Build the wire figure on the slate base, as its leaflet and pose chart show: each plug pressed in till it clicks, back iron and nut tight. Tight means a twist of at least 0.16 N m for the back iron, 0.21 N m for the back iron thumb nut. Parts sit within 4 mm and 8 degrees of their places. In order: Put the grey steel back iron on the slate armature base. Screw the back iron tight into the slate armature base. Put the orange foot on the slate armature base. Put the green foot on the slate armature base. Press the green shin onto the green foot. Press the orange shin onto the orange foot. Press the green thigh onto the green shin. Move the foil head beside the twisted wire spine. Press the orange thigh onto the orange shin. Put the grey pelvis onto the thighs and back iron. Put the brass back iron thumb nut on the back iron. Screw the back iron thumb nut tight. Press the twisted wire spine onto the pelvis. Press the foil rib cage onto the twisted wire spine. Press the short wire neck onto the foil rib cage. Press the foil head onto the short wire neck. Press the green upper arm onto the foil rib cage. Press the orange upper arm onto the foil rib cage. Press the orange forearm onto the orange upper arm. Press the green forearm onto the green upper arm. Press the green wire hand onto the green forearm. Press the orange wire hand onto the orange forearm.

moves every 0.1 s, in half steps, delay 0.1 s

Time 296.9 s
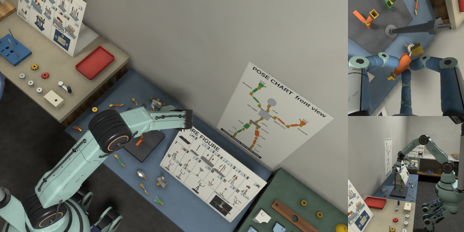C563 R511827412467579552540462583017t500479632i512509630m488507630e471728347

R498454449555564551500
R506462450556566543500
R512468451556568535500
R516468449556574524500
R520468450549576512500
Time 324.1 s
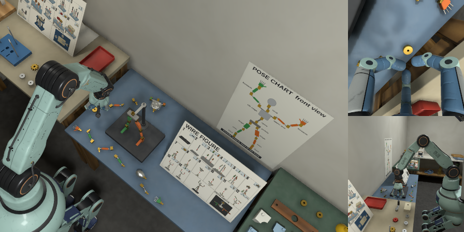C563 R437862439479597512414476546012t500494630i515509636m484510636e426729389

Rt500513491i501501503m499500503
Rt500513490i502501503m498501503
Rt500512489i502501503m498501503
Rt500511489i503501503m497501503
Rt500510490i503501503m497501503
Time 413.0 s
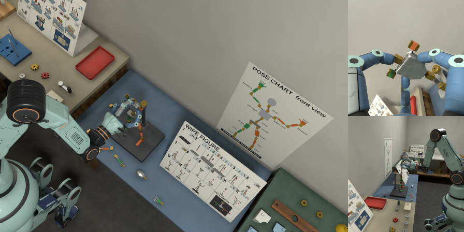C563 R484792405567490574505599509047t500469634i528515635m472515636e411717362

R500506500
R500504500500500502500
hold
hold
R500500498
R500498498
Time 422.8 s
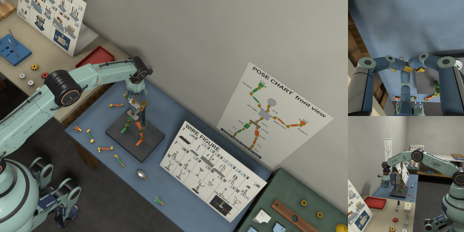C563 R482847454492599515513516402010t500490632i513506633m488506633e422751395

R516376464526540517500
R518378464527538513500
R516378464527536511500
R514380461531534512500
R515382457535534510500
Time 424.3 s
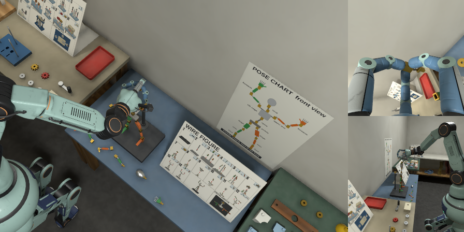C563 R491770415547519586474596492010t500490632i513506633m488506633e392705358

R485508470500520468500
R484514482498514480500
R491512493497508490500
hold
hold
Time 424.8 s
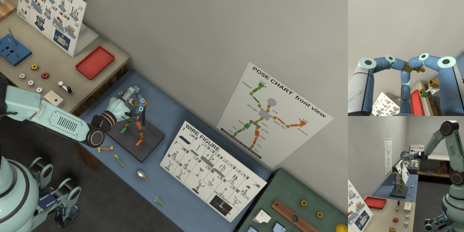C563 R488772409561509578494600494010t500490632i513506633m488506633e390704358

hold
hold
R490506499t500504498i483496489
R482512498502498498500
R480512498
R484512496i483496488
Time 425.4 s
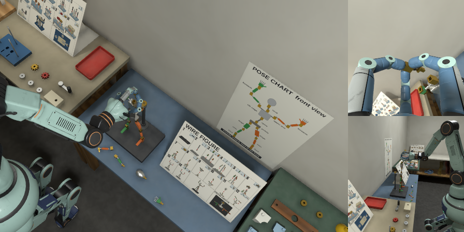C563 R486773408561508579495600494010t500490632i513506633m488506633e390704358

R490510499500498500500
R496508500
hold
R500502500
hold
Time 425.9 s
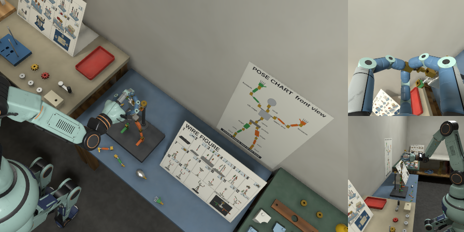C563 R484775408560508579495600494010t500490632i513506633m488506633e391704358

Rt500503498
hold
R500504500502502500500
R500506498502504498500
R500510498
R500512500
R500514500t500503499
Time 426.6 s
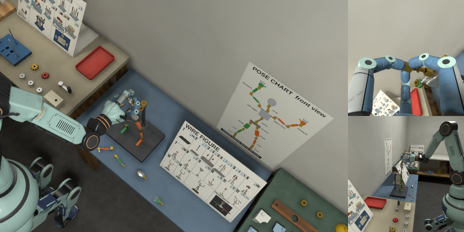C563 R484777408562506579496600495010t500490632i513506633m488506633e392705359

R500514500
R500512500
R500510500m517496487
R500508500
hold
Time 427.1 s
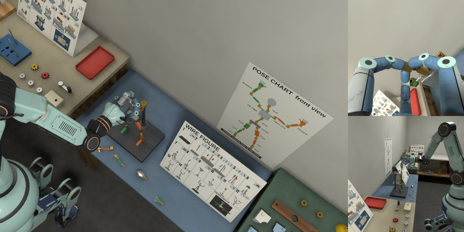C563 R484780408562506579496600495010t500489633i513506633m488505633e394706359

Rm518496487
hold
Ri483498488
R500500500
R500498500
Rm517497487
hold
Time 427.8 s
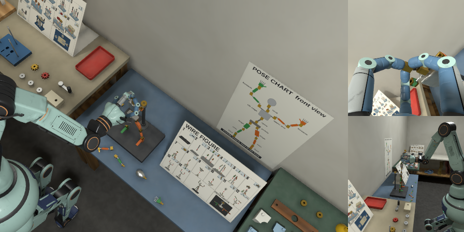C563 R484780408562506578496600495010t500489633i513506633m488505633e394706359

hold
Rt500502499i491498495m509498494
Rt500499500i500499500m500499500
Rt500497500i502501500m498501500
Rt500496500i504502500m496502500
Rm497502500
Rt500497500i501501500
Ri499500500m500501500
Ri498500500
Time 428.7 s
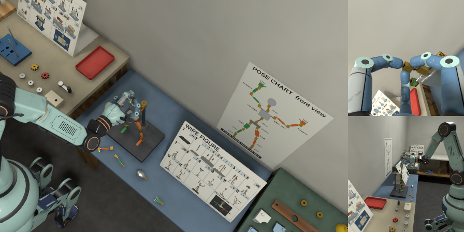C563 R484780408562506579496600495018t500484633i516507633m485507633e394706359

Rt500499500i498501500
Rm501501500
R497500494
R488498485
R486498482
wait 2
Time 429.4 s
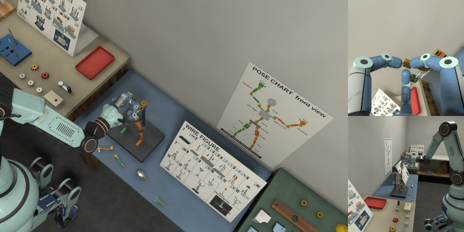C563 R482779405562506578496600495017t500484633i514508633m486509633e393705358

hold
hold
R488502483496498498500t500494500i505503500m495503500
R480508465491496495500t500485500i513507500m488507500
R484528460473490487500
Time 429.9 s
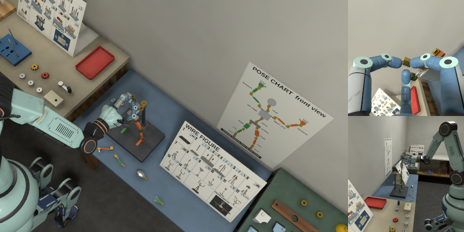C563 R480780403561507579497600493022t500481633i516509633m484510633e392704357

R498548464454482477500t500491500
R510562465441474467500
R512568465438468465500
R512568465438464463500
R514566467440460463500
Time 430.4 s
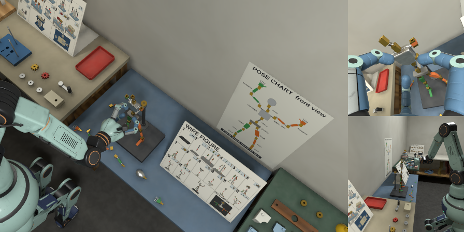C563 R481795393549531582528583452046t500469633i527515633m474515633e399707353

R514564467442454463500
R512562469444450463500
R512560469448450464500
R513558471448446464500
R513558471450442464500
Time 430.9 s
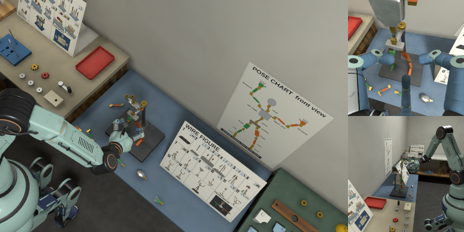C563 R483811385531557576571539441046t500469633i527515633m474515633e407711351

R511558471453442467500
R511558471455440467500
R511558471457436469500
R513558471459434471500
R513558471461432473500
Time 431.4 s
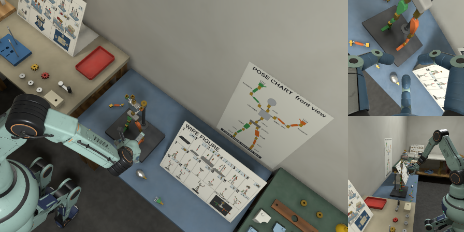C563 R486828377515580559599493485046t500469633i527515633m474515633e415718351

R511558471463430476500
R511558473464428478500
R511556473466428480500
R513556471466426482500
R513556473470426484500
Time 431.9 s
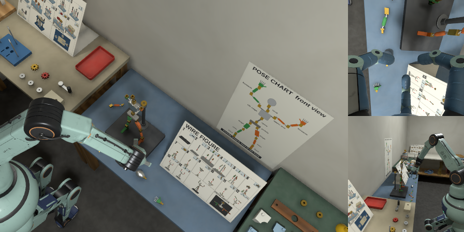C563 R489846367503595531577478560046t500469633i527515633m474515633e425728354

R511556475471426487500
R511550477473432491500
R508542479477442493500
R508536483482452496500
R506528487486464498500
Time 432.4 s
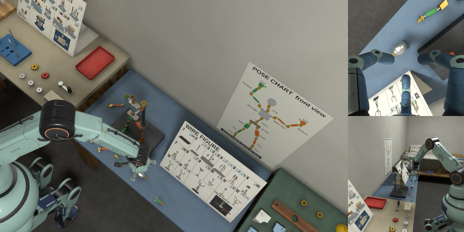C563 R492860360499600507524493597046t500469633i527515633m474515633e431736357

R503514492492478499500
hold
hold
hold
R500520502498502498500
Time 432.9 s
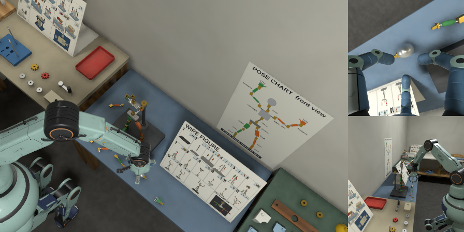C563 R493862359499600503511497599046t500469633i527515633m474515633e432738358

R498540504
R498548504498502498500
R500548504498504498500
R500544504
R500540502
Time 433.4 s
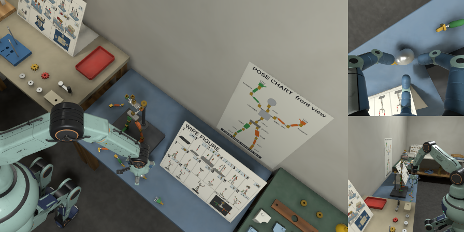C563 R492873359501600501513499599046t500469633i527515633m474515633e436745360

R498532500500500498500
R500522500
R498512500
hold
hold
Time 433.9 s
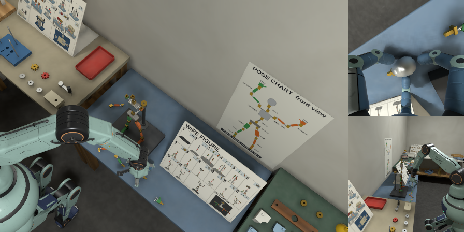C563 R492879359502600501513499599046t500469633i527515633m474515633e438748360

hold
Rt500503500i495498500m505497500
hold
Rt500503500i495497500
Rt500506500i496497500m505497500
Ri496497500m502498500
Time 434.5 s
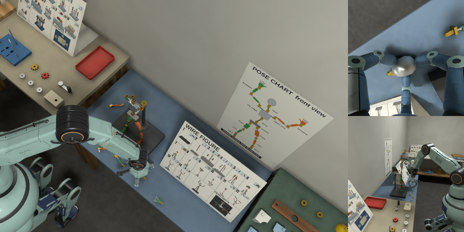C563 R492879359502600501513499599038t500472633i523513633m478513633e438748360

Rt500501499i498499499m503498498
Rt500504497i493496496m508495495
Rt500508495i489493492m512492491
Rt500510495i487493492m513492492
hold
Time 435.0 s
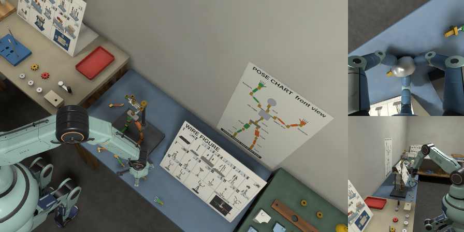C563 R492879359502600501513499599033t500474632i520512632m480512632e438748360

Ri489494494
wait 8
R500498500
R500492500
R500482500
R500474500
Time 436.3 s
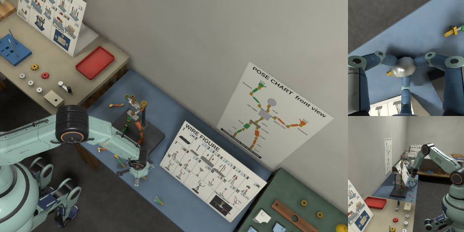C563 R492879360502600501513499599033t500474632i520512631m479512633e438747360

R500468500
R502472500
R500488500
hold
hold
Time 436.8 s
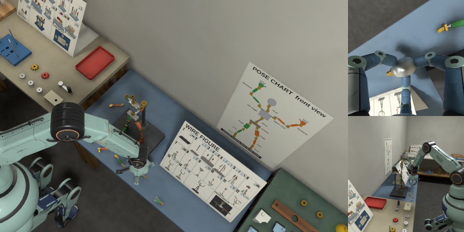C563 R492872360502600501513499599033t500474632i520512631m479512633e435743360

R499470506504508500500
R498436514510518499500t500509495i490494495m513493492
R493412523522532499500
R490400531532544500500
R491388539540552501500
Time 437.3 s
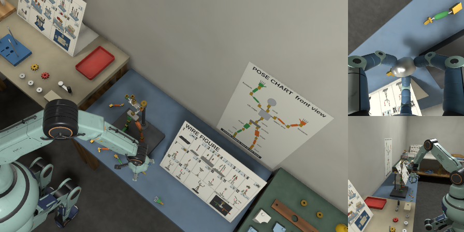C563 R491858364504599512530487594033t500474632i520512632m480512632e427731357

R491384543544556501500
R491382545550554504500
R491380543554552504500
R491380543556550502500
R489382545556548502500
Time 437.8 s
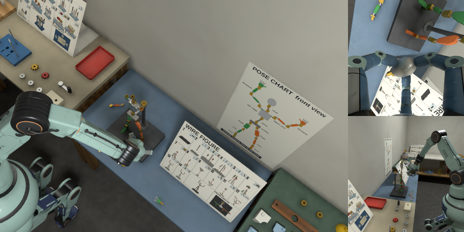C563 R489826376518586548570454555033t500474632i520512632m480512632e411714353

R489384545556542500500
R491382545558540501500
R491380543561538499500
R489382543563534497500
R489384543561530495500
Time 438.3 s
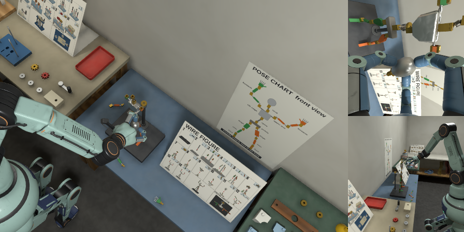C563 R487796388540557572580440503033t500474632i520512632m480512632e396706353

R489388541559526495500
R490400537553520494500
R492414535547514491500
R496446538533510492500
R500474538521506494500
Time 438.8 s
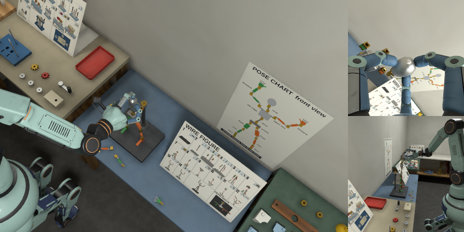C563 R485765399559512580572447454033t500474632i520512632m480512632e382701356

R501492524512502497500
R501500508
hold
R500500500500500500500
hold
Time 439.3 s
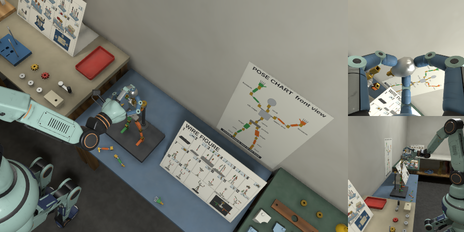C563 R485763403561505579570450449033t500474632i520512632m480512632e383701356

R500500502
R497504512
R494508519500502498500
R494512521
R496512518
R499508510
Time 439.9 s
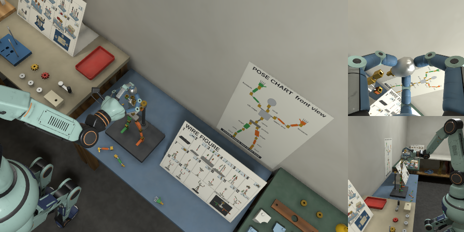C563 R484765407562505578569449449033t500474632i520512632m480512632e384701358

R500506502
hold
R500500500
hold
hold
R500504500502502500500
